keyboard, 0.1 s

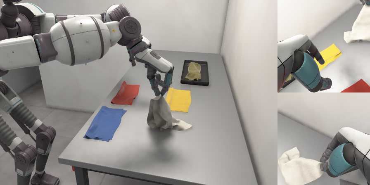R 80 376 771, 3 100 -2, 91 -4 -41, 0, tips 18 50 151, 25 66 153, 9 56 79. L 7 374 1089, 0 100 -1, -94 0 35, 29, tips 22 -24 153, 22 -92 155, 9 -54 92. Base. Camera 1435, 0 44 90, 100 0 0

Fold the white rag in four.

R> a2 f5 s5 L> d1 f1 s4
